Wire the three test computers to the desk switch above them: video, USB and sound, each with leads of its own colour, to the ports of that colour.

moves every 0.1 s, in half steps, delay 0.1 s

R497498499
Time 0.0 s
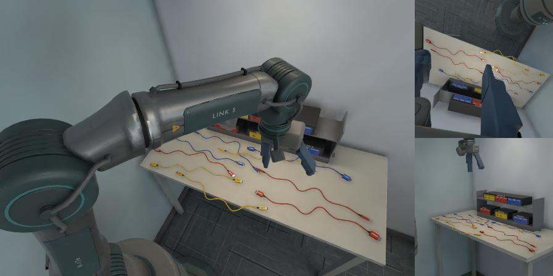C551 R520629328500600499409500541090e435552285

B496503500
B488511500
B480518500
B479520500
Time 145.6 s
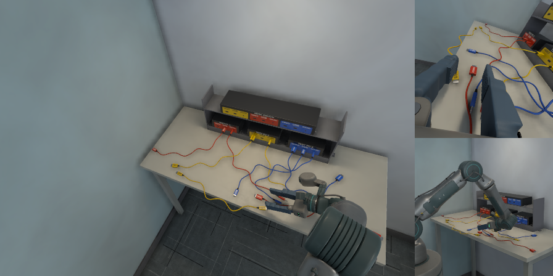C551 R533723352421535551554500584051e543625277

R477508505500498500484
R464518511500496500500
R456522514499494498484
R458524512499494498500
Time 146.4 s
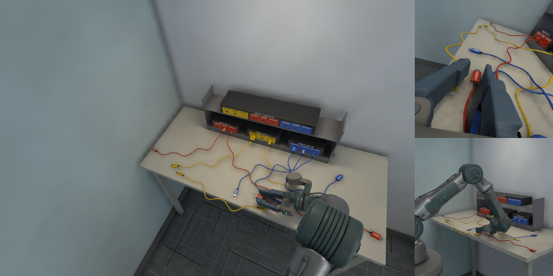C551 R522731355419536546550500587029e540629283

R496512498
R497506499
R497506499502500499472
hold
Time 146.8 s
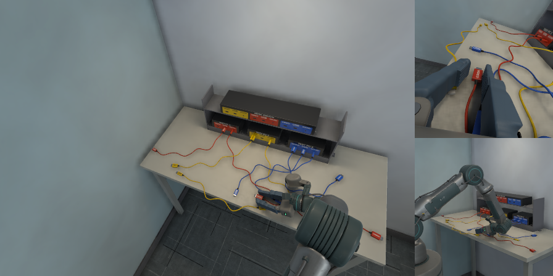C551 R522733355419535546550501587028e540630284

hold
hold
hold
hold
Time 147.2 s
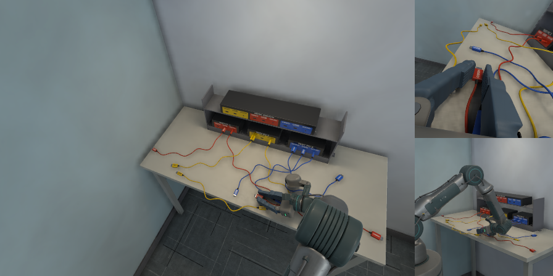C551 R522733355419535547550500587019e540631284

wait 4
R501488497498502497500
R501470497498504492500
R497436502496508486500
R489414509492514479500
R478406518489518474500
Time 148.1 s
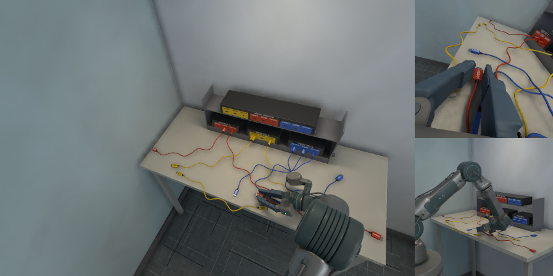C551 R522727355422540549552499585019e537624280

R466412525488522472500
R461414532488526472500
R459414536491528472500
R456418544494530475500
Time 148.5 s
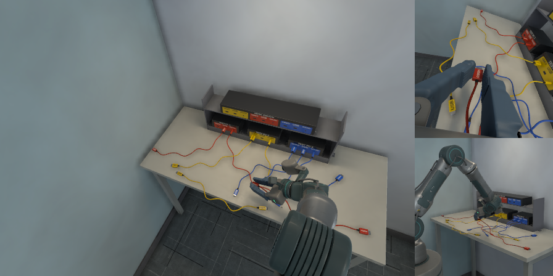C551 R517709360440557555564494576019e518604268

R452426556497534480500
R448438570500536484500
R447450582502538487500
R446464591504538490500
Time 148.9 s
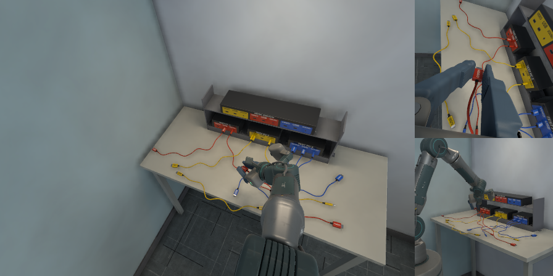C551 R507693372464567565579485559019e502595258

R445476597507538496500
R447490597508538499500
R451502598509538502500
R456512596511538502500
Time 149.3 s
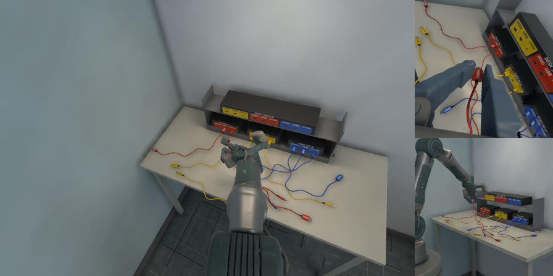C551 R496688392486565575592480535019e493596263

R463520589511538504500
R470526579511536505500
R475530572511534504500
R480540569513534504500
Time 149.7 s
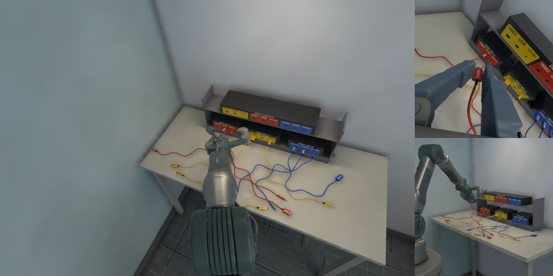C551 R488692411505560580598481508019e485604277

R483550568515536506500
R486558566517536505500
R489564563519536506500
R492566560522534505500
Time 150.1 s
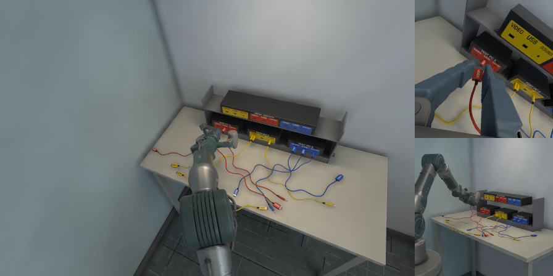C551 R483702425524552582597486481019e477616291

R493564556522530505500
R495554547523526505500
R496544538521522503500
R498532526516516503500
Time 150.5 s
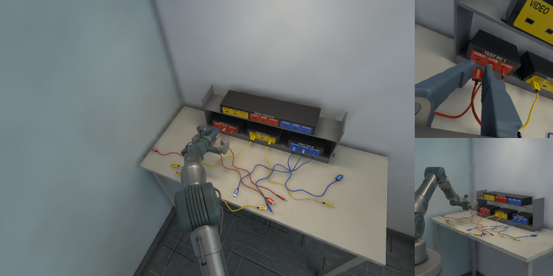C551 R481714437540540582591494458019e470635304

R498520516510508502500
R501506506505504502500
R502502499
hold
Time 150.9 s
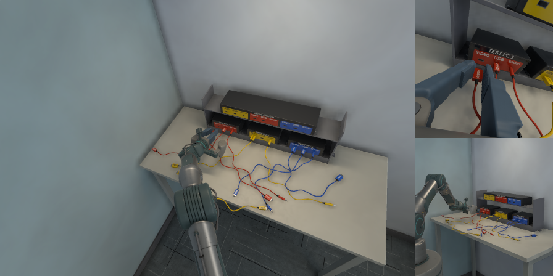C551 R481719441546534582587500451019e467644309

hold
hold
hold
hold
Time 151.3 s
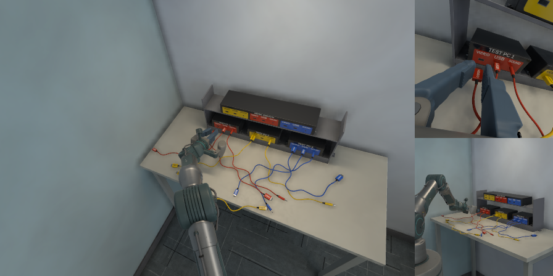C551 R480719441546534582587500451019e467645309

hold
hold
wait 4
R502494496
R505494497
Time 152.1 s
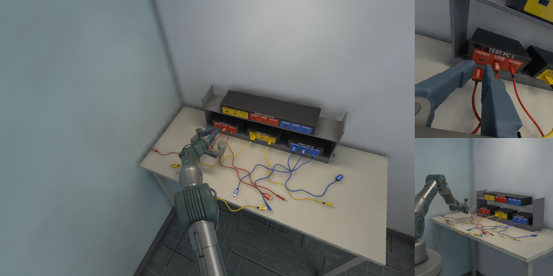C551 R480719441546534582587500451019e467645309

hold
hold
hold
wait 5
R505496504
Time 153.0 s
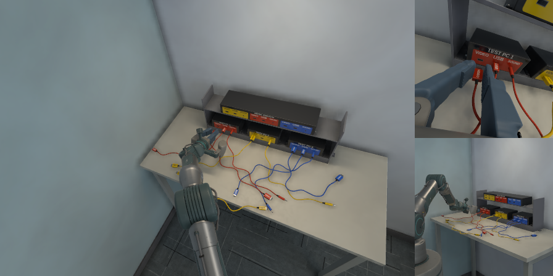C551 R481719441546534582587500451019e467644309

R508494514
R512496521502502499500
R513496523
R511496519
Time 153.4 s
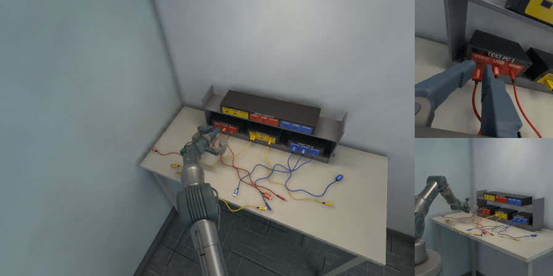C551 R483719444547534581587500450019e468647310

R511494515
R508496509
R505496509
R505496504
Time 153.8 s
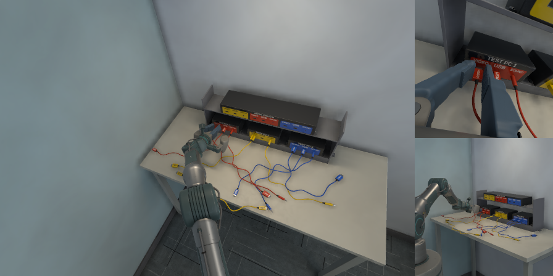C551 R484719447547534581586500450019e469651312

R505496504
hold
hold
R509496508
R518494515502500499500
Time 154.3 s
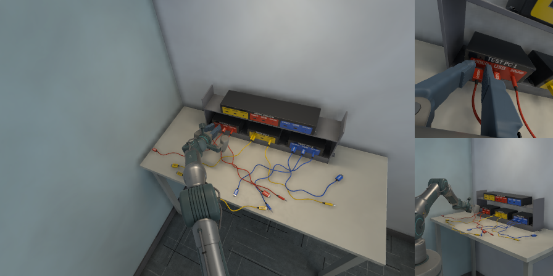C551 R485718448547534581587499450019e469651312

R523494519503500498500
R523492517
R524492519
R522492516
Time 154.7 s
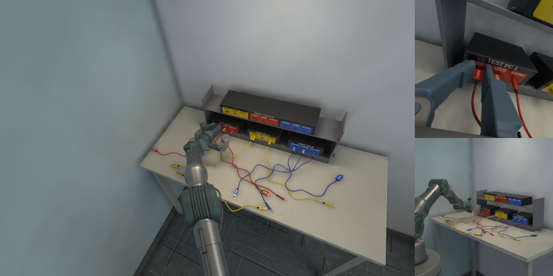C551 R485719449546534582587499451019e470652313

R513494507
R504494498503504501500
R498496492
R497496490500504500500
